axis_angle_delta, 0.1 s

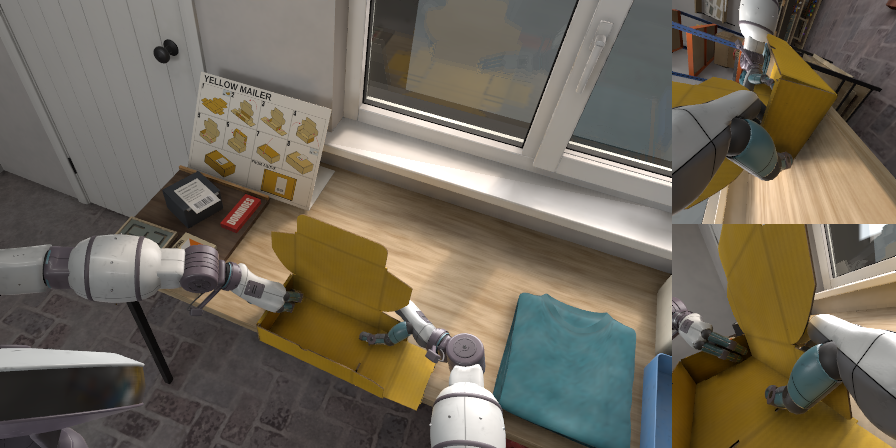R 754 -129 782, -27 79 -55, 80 50 33, 45, tips 31 27 152, 30 94 155, 6 91 155. L 726 83 789, 62 -9 -78, 2 99 -10, 4, tips 21 -46 152, 30 -70 153, 6 -71 155. Base. Camera 101 -323 1895, 61 27 -75, 43 -90 3

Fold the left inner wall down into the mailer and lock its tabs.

right position: 0.0 0.0 -0.5; rotation: -0.03 -0.95 -0.30 0.5; gripper: 5.0; thumb: -1.0 -0.5 0.1; index: 0.0 -0.1 0.0; middle: 0.0 0.0 0.0
left position: 0.0 0.1 0.1; rotation: -1.00 -0.03 -0.04 7.2; gripper: 0.0; thumb: 0.4 -2.5 -1.0; index: -0.1 1.2 -0.5; middle: 0.1 1.4 -0.6
base: 0.0 0.0 0.0
